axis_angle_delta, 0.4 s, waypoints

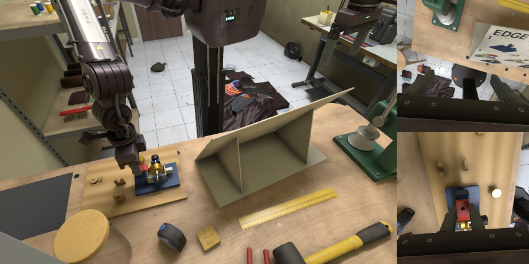R 395 -512 981, 0 0 -100, -98 21 0, 23. L 463 129 1185, 0 0 -100, 0 -100 0, 110. Base. Camera 799 -479 1466, -65 28 -71, 44 89 -6

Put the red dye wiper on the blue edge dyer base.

right position: 0.0 0.0 -1.0; gripper: 0.0
left position: 0.0 0.0 0.0; rotation: -0.78 0.62 0.01 0.1
base: 0.0 0.0 0.0
